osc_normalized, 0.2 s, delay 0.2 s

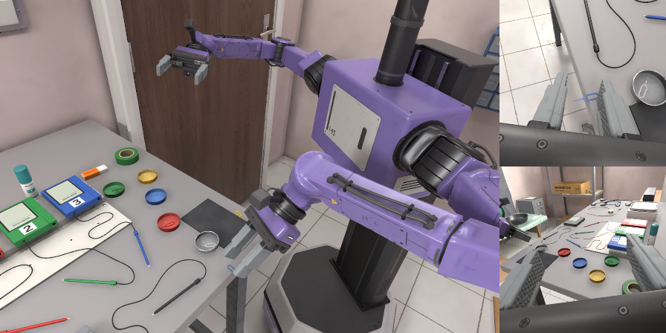R 506 -262 214, 49 87 -7, 87 -48 12, 94. L 487 234 39, 69 12 -72, 14 -99 -3, 36. Camera 607 590 534, -28 -75 -59, -95 32 5

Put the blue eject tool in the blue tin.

[0.000, 0.000, 0.000, 0.000, 0.000, 0.000, -1.00, -0.008, 0.006, -0.005, -0.002, 0.009, -0.221, 0.24]
